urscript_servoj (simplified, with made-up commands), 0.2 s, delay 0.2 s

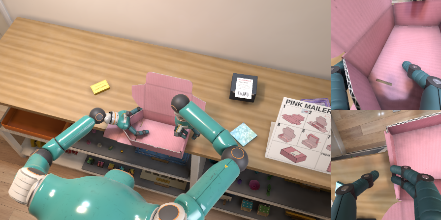R joints 80 47 -64 91 77 -100 -22, 495 -172 91, -2 -16 -99, 14 98 -16, 22, tips 0 -22 146, 12 16 144, -12 17 144. L joints 38 33 -28 88 81 -47 30, 539 44 23, 35 -80 -48, -94 -30 -18, 75, tips 0 41 145, 12 -51 146, -12 -50 146. Torso joints 469. Base. Camera -222 -340 1459, 50 19 -84, 29 -96 -4
right: servoj([1.4019, 0.8123, -1.1100, 1.5935, 1.3366, -1.7375, -0.3878])
right: rq_move(211)
right: set_thumb([0.000, -0.022, 0.146])
right: set_index([0.012, 0.016, 0.144])
right: set_middle([-0.012, 0.017, 0.144])
left: servoj([0.6621, 0.5717, -0.4853, 1.5403, 1.4189, -0.8264, 0.5217])
left: rq_move(103)
left: set_thumb([0.000, 0.041, 0.145])
left: set_index([0.012, -0.051, 0.146])
left: set_middle([-0.012, -0.050, 0.146])
set_torso([0.469])
set_base([0.000, 0.000, 0.0000])

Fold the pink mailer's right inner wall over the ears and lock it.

right: servoj([1.4135, 0.8198, -1.1067, 1.6002, 1.3431, -1.7547, -0.3840])
right: rq_move(152)
right: set_thumb([0.000, -0.035, 0.146])
right: set_index([0.012, 0.041, 0.148])
right: set_middle([-0.012, 0.040, 0.147])
left: servoj([0.6617, 0.5767, -0.4926, 1.5401, 1.4013, -0.8288, 0.5103])
left: rq_move(91)
left: set_thumb([0.000, 0.049, 0.146])
left: set_index([0.012, -0.049, 0.146])
set_torso([0.467])
set_base([0.000, 0.000, -0.0001])
